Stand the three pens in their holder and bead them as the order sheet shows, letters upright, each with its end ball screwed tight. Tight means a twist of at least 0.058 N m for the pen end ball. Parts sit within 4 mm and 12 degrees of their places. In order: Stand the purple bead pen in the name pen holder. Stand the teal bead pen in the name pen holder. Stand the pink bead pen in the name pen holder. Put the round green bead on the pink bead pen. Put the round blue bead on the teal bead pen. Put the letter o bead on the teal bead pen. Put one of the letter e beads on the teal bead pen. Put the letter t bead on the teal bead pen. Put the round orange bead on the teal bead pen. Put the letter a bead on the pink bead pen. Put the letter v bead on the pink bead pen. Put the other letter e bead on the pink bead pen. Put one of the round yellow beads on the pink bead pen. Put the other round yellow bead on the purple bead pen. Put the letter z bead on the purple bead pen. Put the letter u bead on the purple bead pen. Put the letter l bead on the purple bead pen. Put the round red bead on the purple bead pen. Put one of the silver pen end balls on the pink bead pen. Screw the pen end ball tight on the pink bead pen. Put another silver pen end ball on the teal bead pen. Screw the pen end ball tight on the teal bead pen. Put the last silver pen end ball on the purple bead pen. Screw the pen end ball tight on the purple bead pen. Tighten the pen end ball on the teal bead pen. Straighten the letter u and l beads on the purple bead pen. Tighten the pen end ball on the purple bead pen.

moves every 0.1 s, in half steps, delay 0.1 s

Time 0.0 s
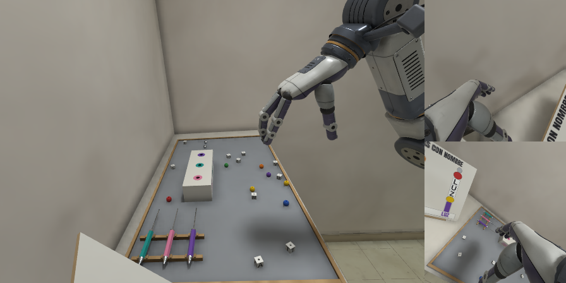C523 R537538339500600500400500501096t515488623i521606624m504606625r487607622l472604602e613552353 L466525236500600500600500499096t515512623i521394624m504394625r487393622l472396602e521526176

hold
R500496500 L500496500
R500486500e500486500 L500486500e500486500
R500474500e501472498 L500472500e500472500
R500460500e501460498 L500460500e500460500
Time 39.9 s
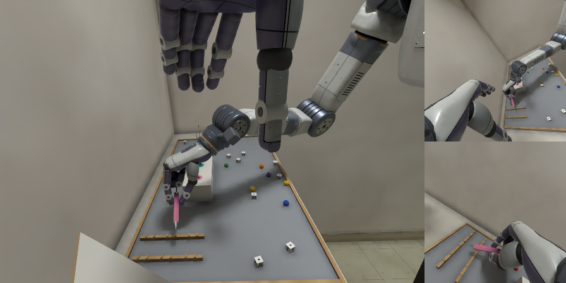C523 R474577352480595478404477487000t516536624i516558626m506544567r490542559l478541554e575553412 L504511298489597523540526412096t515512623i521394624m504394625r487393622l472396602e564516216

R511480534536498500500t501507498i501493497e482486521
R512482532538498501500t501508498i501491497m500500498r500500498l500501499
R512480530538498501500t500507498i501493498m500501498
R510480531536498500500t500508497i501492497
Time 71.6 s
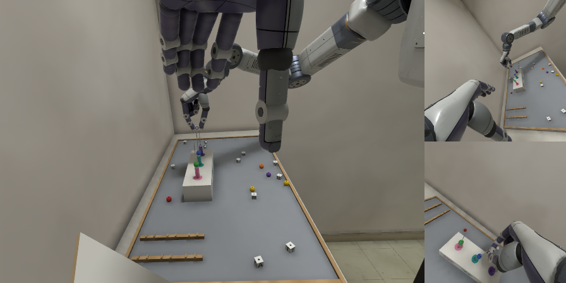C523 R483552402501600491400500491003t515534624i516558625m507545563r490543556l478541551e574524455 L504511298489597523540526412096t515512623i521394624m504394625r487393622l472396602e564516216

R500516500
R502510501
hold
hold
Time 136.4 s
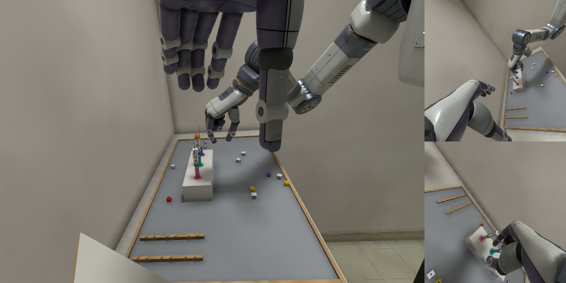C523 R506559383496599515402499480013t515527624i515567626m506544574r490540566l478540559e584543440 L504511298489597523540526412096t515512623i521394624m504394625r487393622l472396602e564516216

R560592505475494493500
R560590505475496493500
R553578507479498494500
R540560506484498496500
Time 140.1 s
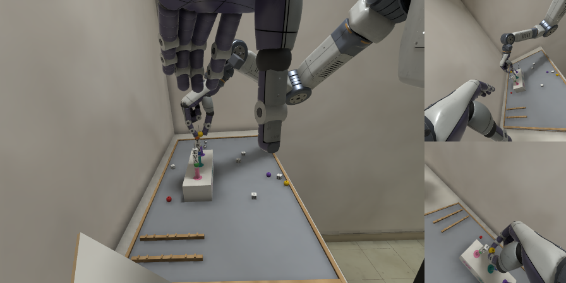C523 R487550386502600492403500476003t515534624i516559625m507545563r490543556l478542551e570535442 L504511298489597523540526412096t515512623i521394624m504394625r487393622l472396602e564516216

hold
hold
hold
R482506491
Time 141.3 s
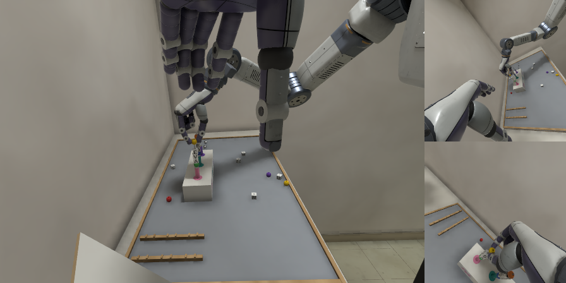C523 R483554383502600491403500477003t515534624i516559625m507545563r490543556l478542551e568536439 L504511298489597523540526412096t515512623i521394624m504394625r487393622l472396602e564516216

hold
hold
R502512501
R500524500t501506498i500494498
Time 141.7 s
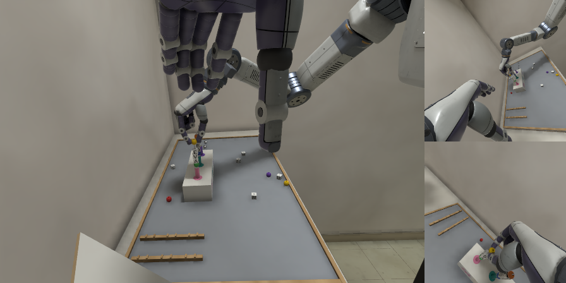C523 R483555383502600491403500477003t515534624i516559625m507545563r490543556l478542551e569536439 L504511298489597523540526412096t515512623i521394624m504394625r487393622l472396602e564516216

R500520500t500502499i500498499
R500508500t500499500i500501500
Rt500497500i500503500
Rt500495500i500505500
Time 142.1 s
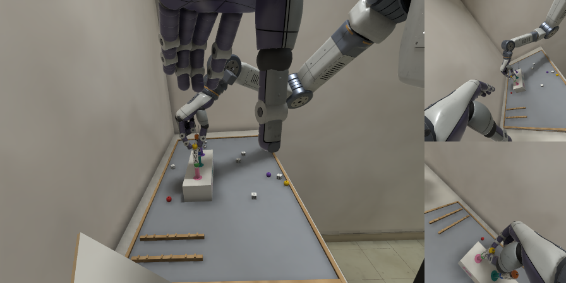C523 R483558383502600491403500477006t515532624i516560625m507545563r490543556l478542551e570537439 L504511298489597523540526412096t515512623i521394624m504394625r487393622l472396602e564516216

Rt500496500i500504500
Rt500498500i500504500m500500502r500499502l500499501
Rm500498507r500498506l501498505
R500496500t500499500i499502500m500499504r500499504l500499504
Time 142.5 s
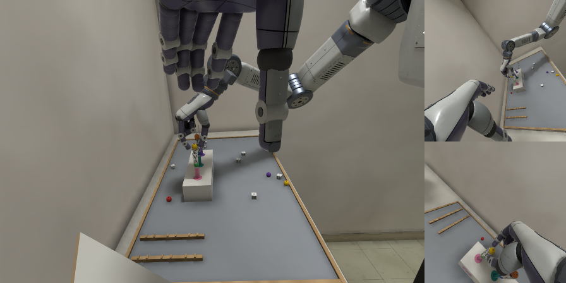C523 R483558383502600491403500477012t515528624i516565625m507545565r490542558l478541553e570537439 L504511298489597523540526412096t515512623i521394624m504394625r487393622l472396602e564516216

R502472501500504500500m500499506l501498504
R508450501501508498500m500501504r500498504l501498503
R525452501499518497500
R542468501497530497500t500500501m500500502l500500502
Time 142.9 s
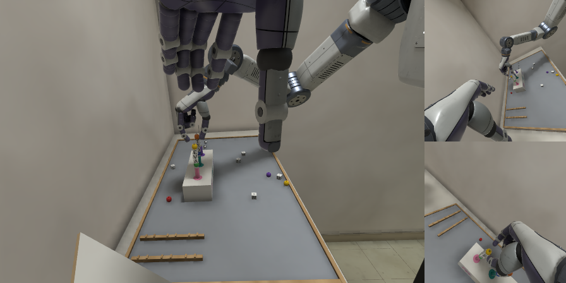C523 R486550384502600491401501484013t515528624i515567625m507544571r490540563l479538557e568536439 L504511298489597523540526412096t515512623i521394624m504394625r487393622l472396602e564516216

R551490502495536496500m500500502r500500502
R550506503495536496500l500501501
R550518503495536496500m499500502l500501501
R550524503495536496500r500501501
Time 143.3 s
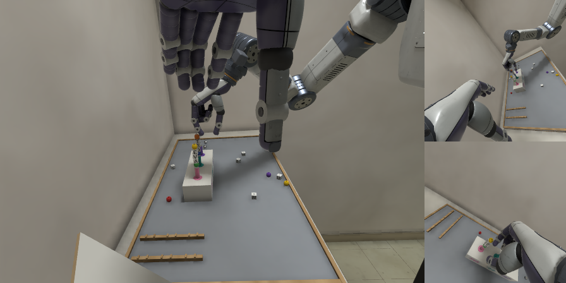C523 R496550384501599486401503511013t515527625i515567625m507544573r490540565l479539559e575540438 L504511298489597523540526412096t515512623i521394624m504394625r487393622l472396602e564516216

R550526503495536496500
R550528503495536496500
R550530503495536496500
R551532506495536496500
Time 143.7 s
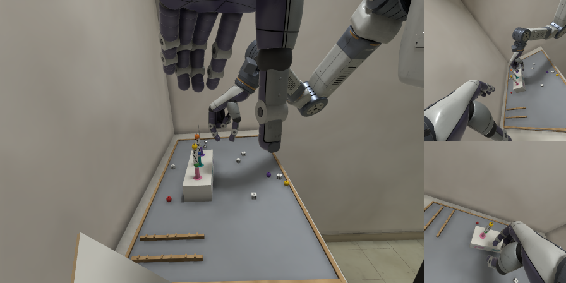C523 R507556385499598482407506537013t515528625i515567625m506544574r490540566l478539559e584546436 L504511298489597523540526412096t515512623i521394624m504394625r487393622l472396602e564516216

R549532505496536499500
R550532503496536499500
R552530504494536498500e547516488
R551530506494536500500
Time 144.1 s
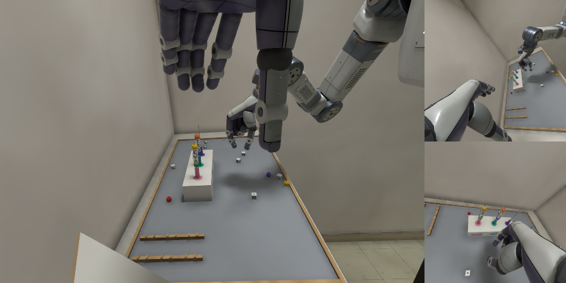C523 R518563386495598479421509561013t515528625i515567625m506544574r490540566l478539559e595550433 L504511298489597523540526412096t515512623i521394624m504394625r487393622l472396602e564516216

R551532506496536500500
R552532504496536500500
R550532503496536500500
R552532504496536500500
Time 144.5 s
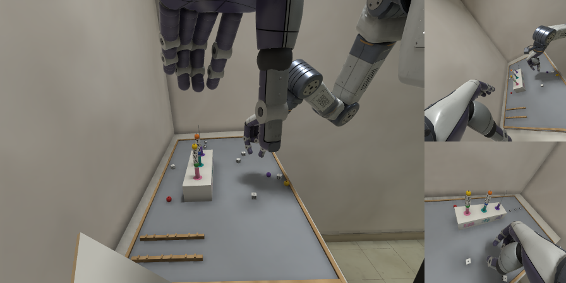C523 R529569387488597477440511579013t515528625i515567625m506544574r490540566l478539559e608553428 L504511298489597523540526412096t515512623i521394624m504394625r487393622l472396602e564516216

R552532504496536500500
R550532503495536502500e559504479
R550532503495536502500e559500479
R552532504495536502500e560498477
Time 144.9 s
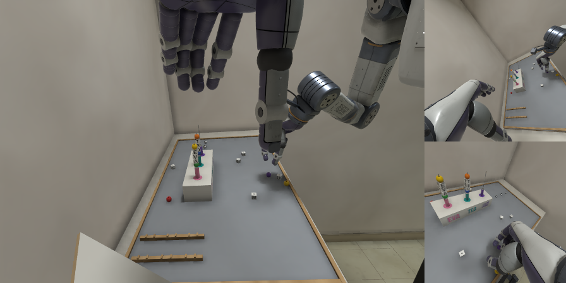C523 R540576388480595478464514592013t515528625i515567625m506544574r490540566l478539559e621554423 L504511298489597523540526412096t515512623i521394624m504394625r487393622l472396602e564516216

R552532502497536503500e560496475
R552532502497536503500e560494469
R548530503497534503500e567492457
R542526503497530503500e565490449
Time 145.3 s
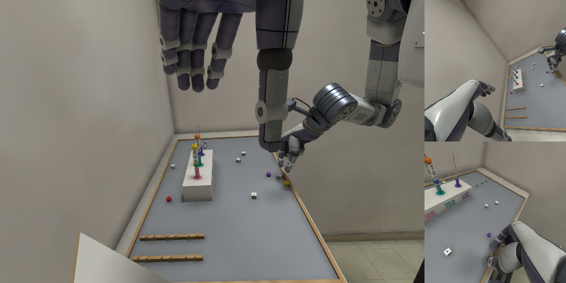C523 R551583388472594481489516598013t515528625i515567625m506544574r490540566l478539559e635553416 L504511298489597523540526412096t515512623i521394624m504394625r487393622l472396602e564516216

R527516501499518502500e543494465
hold
hold
hold
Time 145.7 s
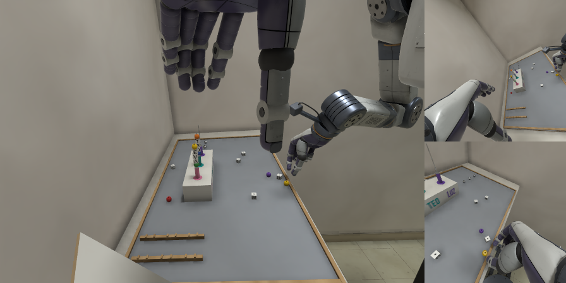C523 R554585389469594483497517599013t515528625i515567625m506544574r490540566l478539559e640552412 L504511298489597523540526412096t515512623i521394624m504394625r487393622l472396602e564516216

hold
hold
R496516499
R491532497
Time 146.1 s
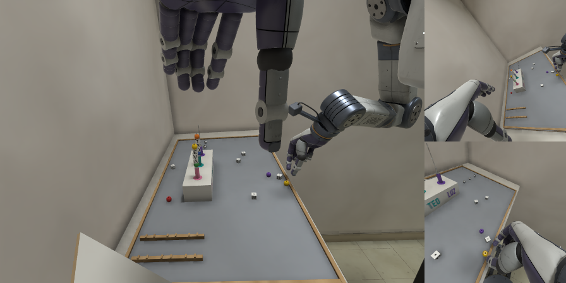C523 R554586389470594483497517599013t515528625i515567625m506544574r490540566l478539559e640552412 L504511298489597523540526412096t515512623i521394624m504394625r487393622l472396602e564516216

R486536497
R489532496
R493526495
R495518496t500506500i500496500
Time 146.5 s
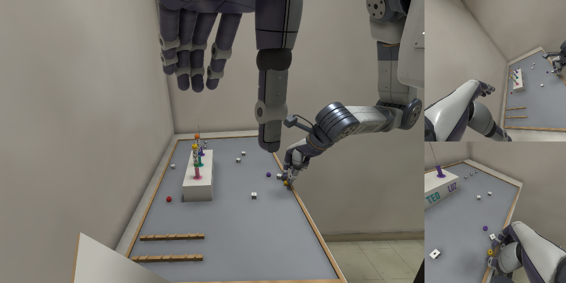C523 R551593388470594483497516599013t515528625i515567625m506544574r490540566l478539559e639553410 L504511298489597523540526412096t515512623i521394624m504394625r487393622l472396602e564516216

R496510499
R498506499t500506500i500495500
R499506497t500506500i501495500
Rt500505500i501495500
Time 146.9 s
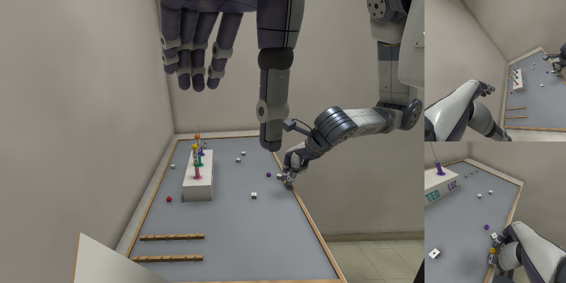C523 R551594388469594484497516599004t515534625i515563626m506544574r490540566l478539559e639553410 L504511298489597523540526412096t515512623i521394624m504394625r487393622l472396602e564516216

Rt500506500i501494500
Rt500503499i500497499
R498504495t500506497i501493497m500500499r500500499l501500499
R498494495t500508497i501490497m500500497r500500497l501500497
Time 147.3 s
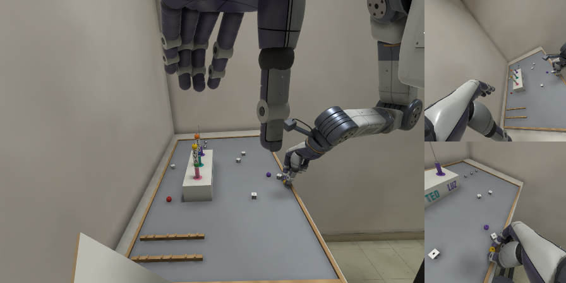C523 R551594388469594484497516599001t516537625i516562626m506544574r490540566l479539559e639553410 L504511298489597523540526412096t515512623i521394624m504394625r487393622l472396602e564516216

R499484497t500508497e494500504
R500484500t500506498i500494498m500500497r500500497
Rt500505499i500496499m500500497r500500497l500500498
Ri501496499m500500497
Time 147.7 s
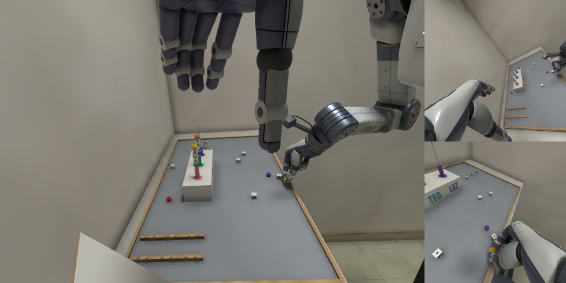C523 R551592387470594483497516599002t515536624i515561625m506544570r490540562l479539556e638553411 L504511298489597523540526412096t515512623i521394624m504394625r487393622l472396602e564516216

Rr500501498l500501499
R498498499
R492490497500492500500
R486482497500484500500
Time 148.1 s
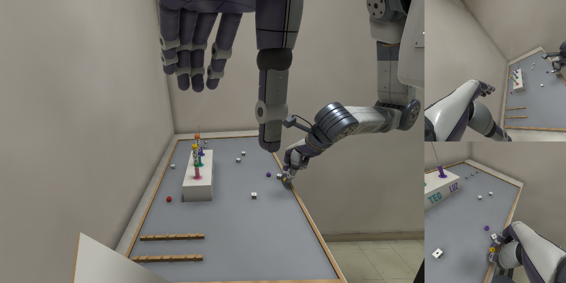C523 R550591387470594482494517598002t515536625i516561626m506544569r490541560l479540555e638553411 L504511298489597523540526412096t515512623i521394624m504394625r487393622l472396602e564516216

R480486497500476500500
R476496495500470500500
R473502492500466500500
R473504492500466500500e474494542
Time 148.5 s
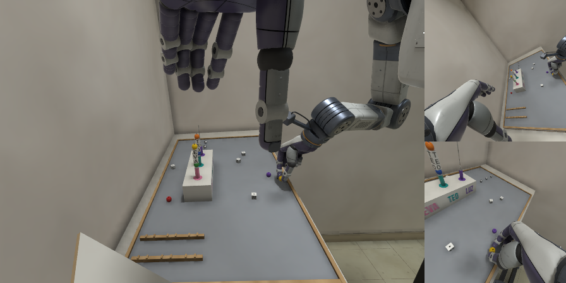C523 R545590386474594477474516595002t515536625i516561626m506544569r490541560l479540555e634553417 L504511298489597523540526412096t515512623i521394624m504394625r487393622l472396602e564516216

R472504494500468500500e473494543
R472506494498468499500
R477512494498472499500
R482518496499478502500
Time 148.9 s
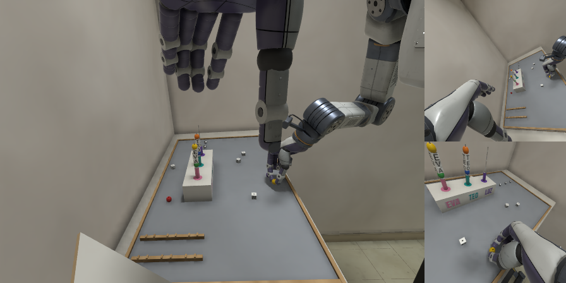C523 R540591384481594471453517587002t515536625i516561626m506544569r490541560l479540555e628552425 L504511298489597523540526412096t515512623i521394624m504394625r487393622l472396602e564516216

R491520497499488502500
R498516499500496500500t501504499i500497499
R500510500t500501500i500499500
R500506500t500499500i500501500
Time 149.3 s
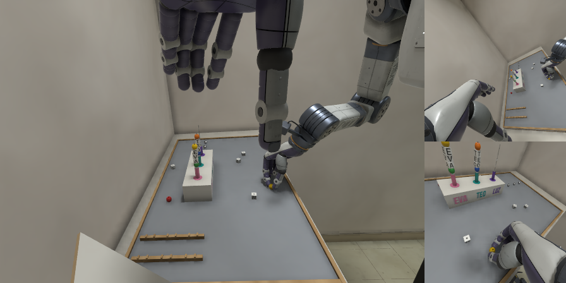C523 R538594384482594470448517584002t515536625i516561626m506544569r490541560l479540555e628551427 L504511298489597523540526412096t515512623i521394624m504394625r487393622l472396602e564516216

Rt500497500i500504500
Rt500495500i500506500
Rt500491499i499509500m500500502r500500502l500500502
Rt500493499i499510500m500499504r500499503
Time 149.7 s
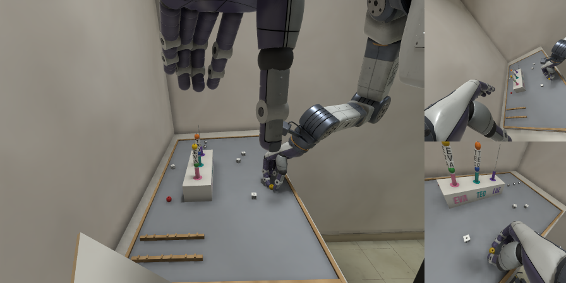C523 R539595384482594470448517584008t515530625i516562625m506544569r490541561l479540555e628551427 L504511298489597523540526412096t515512623i521394624m504394625r487393622l472396602e564516216

Rt500497500i499510501r500498503
R499498502i498510501m500500503r500499503l500500502
R504480508503500499500t500501500m500500502
R507462511506502496500i498507501
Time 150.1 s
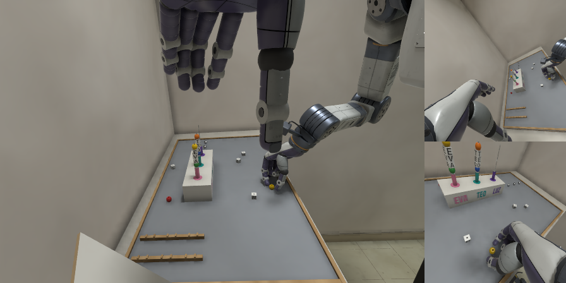C523 R539593384482594471448516584016t515527625i515572625m506544573r490540565l478540558e628551427 L504511298489597523540526412096t515512623i521394624m504394625r487393622l472396602e564516216

R505460504516504491500i500496500r500501501l500499501e471512487
R498468493528504489500i501493500
R494480487533504486500
R494488487531504486500i500496500l501499501e456528445
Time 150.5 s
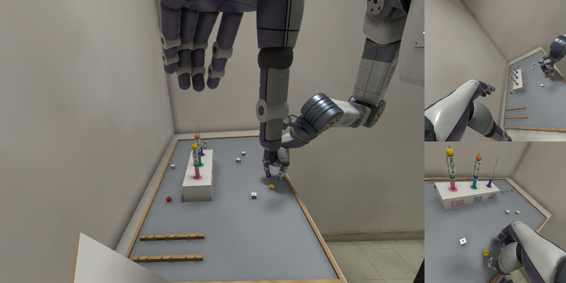C523 R539586384489599488451505587013t515528624i515568626m506543574r490540566l478539559e619555421 L504511298489597523540526412096t515512623i521394624m504394625r487393622l472396602e564516216

R496494492518502492500e478516462
hold
hold
hold
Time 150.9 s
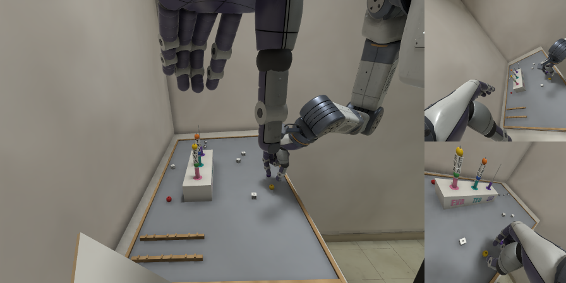C523 R539585384493600496452500588013t515528624i515567626m506543574r491540566l479539560e617557416 L504511298489597523540526412096t515512623i521394624m504394625r487393622l472396602e564516216

hold
hold
hold
hold
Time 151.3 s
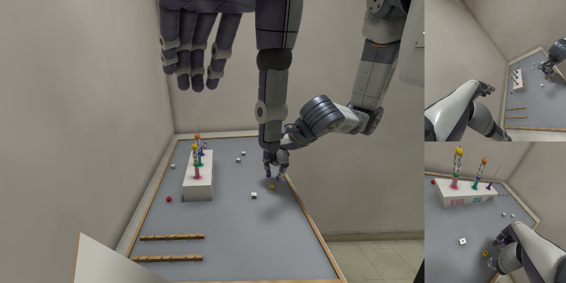C523 R539585384493600496452500588013t515528624i515567626m506543574r491540566l479539560e617557416 L504511298489597523540526412096t515512623i521394624m504394625r487393622l472396602e564516216

R498522499e514502486
R497542497e526504475
R497544497e521502482
R497532497t500504500i501494500
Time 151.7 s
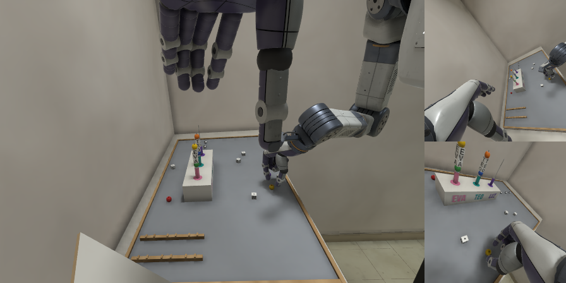C523 R538592383493600496452500588013t515528624i515567626m506543574r491540566l479539560e620558413 L504511298489597523540526412096t515512623i521394624m504394625r487393622l472396602e564516216

R498520499
R500510500t500504500i500494500
R500504500t500504500i500494500
Rt500504500i500494500
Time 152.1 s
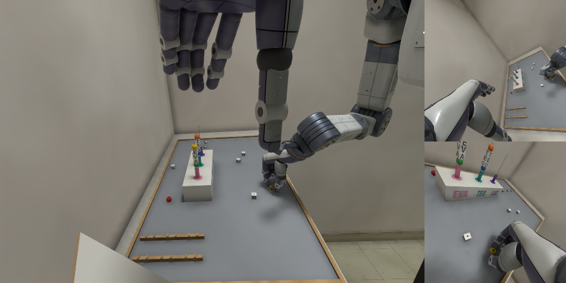C523 R538595383492600496452500588005t515532624i516560626m506543574r491540566l479539560e621558413 L504511298489597523540526412096t515512623i521394624m504394625r487393622l472396602e564516216

Rt500505500i501493500
Rt500503499i501494498
R500498500500498500500t501507497i502490496m500500498r500500498l500501498
R495478507500496500500t501509496i502489495m500500497r500500497l500500497
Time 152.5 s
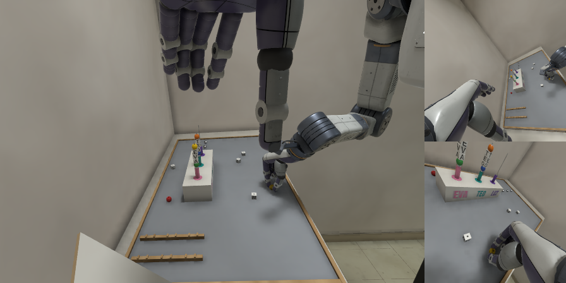C523 R538595383493600496451500587003t515532625i516558626m506543574r491541565l479539559e621558413 L504511298489597523540526412096t515512623i521394624m504394625r487393622l472396602e564516216

R487454517500492500500t501512497m500500497l501500497
R470440534500482500500i501491497m500500497r499500497l501500497
R456438550500474500500t501511497m500500497r499500497
R445438557500470500500e456480567
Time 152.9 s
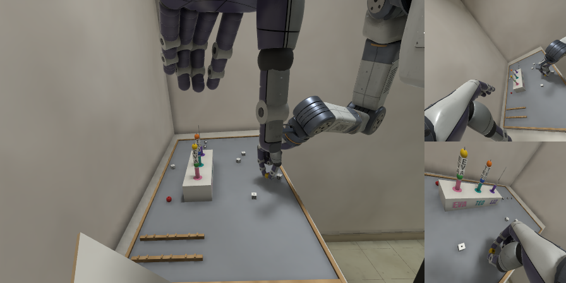C523 R532583390493600495441500581003t515533624i516558626m506544570r490540561l479539555e616556420 L504511298489597523540526412096t515512623i521394624m504394625r487393622l472396602e564516216

R443438558500470500500i502489497m500500497r500501497l500500498e452476567
R439440554500470500500e452474561
R436442551500470500500m500500497r500501497l500500498e451472557
R433444548500470500500e451468552
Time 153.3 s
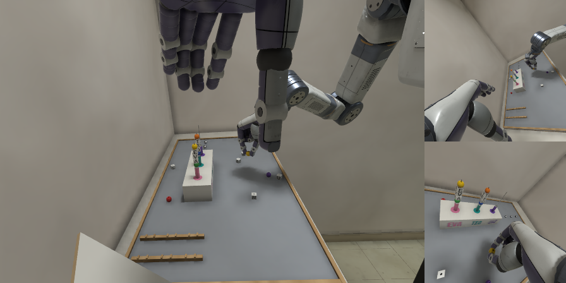C523 R519570402495600494424500565002t515533624i516558626m506544567r490541558l479539553e605551434 L504511298489597523540526412096t515512623i521394624m504394625r487393622l472396602e564516216

R431448547500470500500m500500497r500501498l500501498e450466550
R427450548499470502500
R426450545499470502500
R424450544500470500500m500501498r500501499l500501499
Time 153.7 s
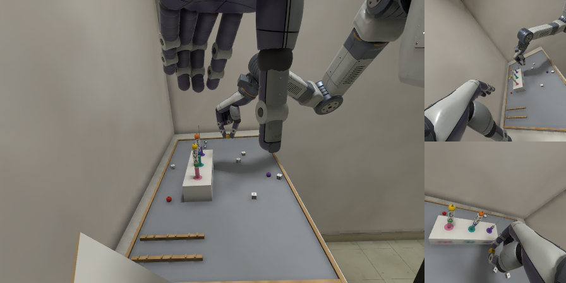C523 R504559412496600492411500546002t515533624i516558626m506544564r490542557l478540552e594543443 L504511298489597523540526412096t515512623i521394624m504394625r487393622l472396602e564516216

R425452543500472500500
R437460537499476502500
R451468529499482502500
R473482516499490502500
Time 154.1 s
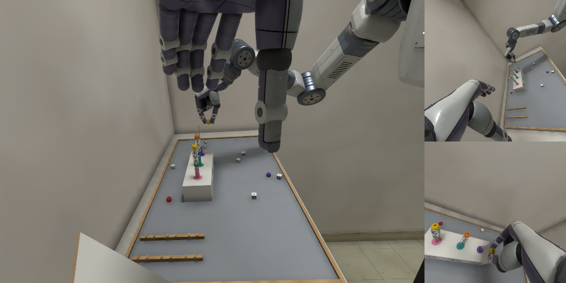C523 R490550420498600492404501529003t515533624i516558626m506545562r490543556l478541551e584536448 L504511298489597523540526412096t515512623i521394624m504394625r487393622l472396602e564516216

hold
hold
hold
R500500500500500500500
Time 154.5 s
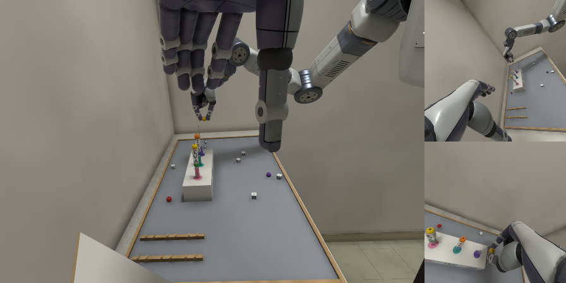C523 R489549420498600491404500528003t515533624i516558626m506545562r490543556l478541551e583536448 L504511298489597523540526412096t515512623i521394624m504394625r487393622l472396602e564516216

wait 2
R484504503
R469508503
R472514500
R483518500
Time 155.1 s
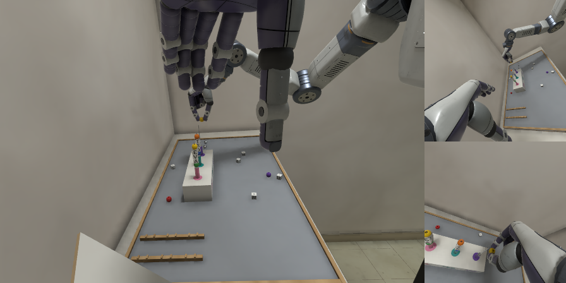C523 R485550421498600491404500528003t515533624i516558626m506545562r490543556l478541551e580536447 L504511298489597523540526412096t515512623i521394624m504394625r487393622l472396602e564516216

R494516500
R500510500
R502508501
R500508500
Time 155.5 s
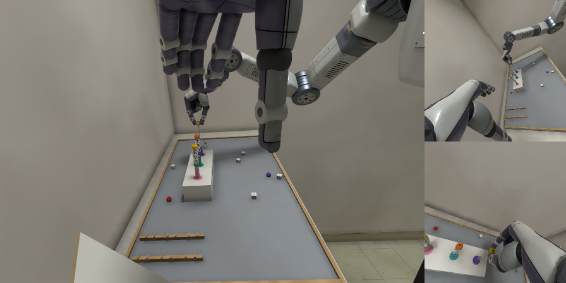C523 R484553421498600491404500528003t515533624i516558626m506545562r490543556l478541551e581537446 L504511298489597523540526412096t515512623i521394624m504394625r487393622l472396602e564516216

R500506500
hold
hold
hold
